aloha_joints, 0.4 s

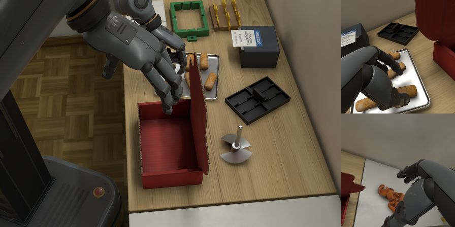R joints 84 66 -39 108 -103 101 -125, 494 -102 1276, 0 0 -100, 100 0 0, 96, tips 17 -13 122, 29 106 123, 6 107 125, -18 107 121. L joints 9 107 -67 134 -17 -28 143, 392 292 882, 7 -36 -93, -93 -35 6, 24, tips 17 -19 124, 26 -74 125, 6 -44 75, -13 -40 66. Torso joints 700. Base. Camera 703 -508 1774, -22 57 -79, 93 36 -1
[0.160, 1.864, -1.164, 2.346, -0.291, -0.488, 2.504, 0.25, 0.017, -0.019, 0.124, 0.026, -0.074, 0.125, 0.006, -0.044, 0.075, -0.013, -0.040, 0.066, 1.466, 1.156, -0.682, 1.885, -1.794, 1.768, -2.174, 1.00, 0.017, -0.013, 0.122, 0.029, 0.106, 0.123, 0.006, 0.107, 0.125, -0.018, 0.107, 0.121, 0.700, 0.000, 0.000, 0.000]

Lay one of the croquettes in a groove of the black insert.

[0.126, 1.738, -1.177, 2.230, -0.366, -0.483, 2.503, 0.08, 0.017, -0.032, 0.124, 0.025, -0.063, 0.125, 0.006, -0.044, 0.075, -0.013, -0.040, 0.067, 1.464, 1.159, -0.681, 1.886, -1.792, 1.767, -2.175, 1.00, 0.017, -0.013, 0.122, 0.029, 0.106, 0.124, 0.006, 0.107, 0.125, -0.018, 0.107, 0.121, 0.700, 0.000, 0.000, 0.000]
